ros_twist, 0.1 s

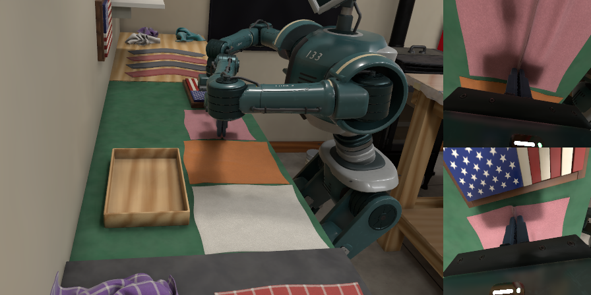R 299 -313 14, 0 0 -100, -100 -1 0, 3. L 302 -122 14, 0 1 -100, -100 0 0, 3. Base. Camera 538 1061 535, -18 -89 -43, -98 16 8

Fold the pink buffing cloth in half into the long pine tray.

right_twist: {linear: {x: 0.000, y: 0.002, z: 0.076}, angular: {x: 0.00, y: 0.00, z: 0.00}}
right_gripper: {position: 0.001}
left_twist: {linear: {x: -0.007, y: 0.001, z: 0.080}, angular: {x: 0.00, y: 0.00, z: 0.00}}
left_gripper: {position: 0.001}
cmd_vel: {linear: {x: 0.000, y: 0.000}, angular: {z: 0.00}}
